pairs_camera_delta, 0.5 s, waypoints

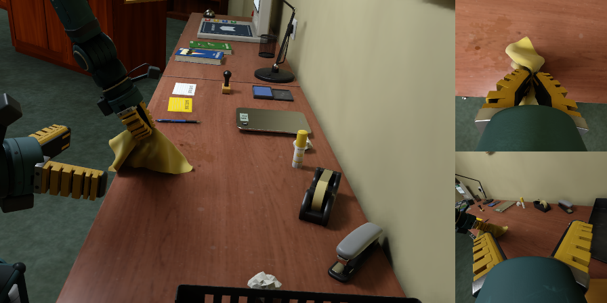R -190 9 568, 76 -11 64, 60 47 -64, 87. L -184 -48 944, 46 81 38, -5 45 -89, 1. Camera 497, 8 -89 -45

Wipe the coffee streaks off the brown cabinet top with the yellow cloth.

R: position x=+0 y=+0 z=+0 grip=+1 | L: position x=+58 y=+6 z=-103 rotation rx=-1.3 ry=+9.0 rz=+3.0 grip=-1
